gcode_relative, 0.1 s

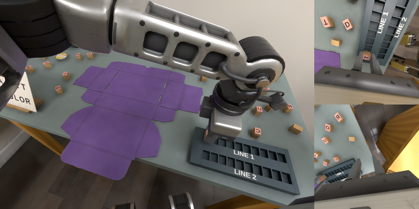R 190 -440 113, 0 0 -100, -59 -80 0, 34. L 272 -174 45, 0 0 -100, -90 44 1, 21. Base. Head -9 50. Camera 116 -11 379, 63 -10 -77, -15 -99 0

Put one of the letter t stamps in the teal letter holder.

T2 G91 G1 X-0.2 Y0.0 Z-2.1 A0.0 B0.0 C0.0 S0.5
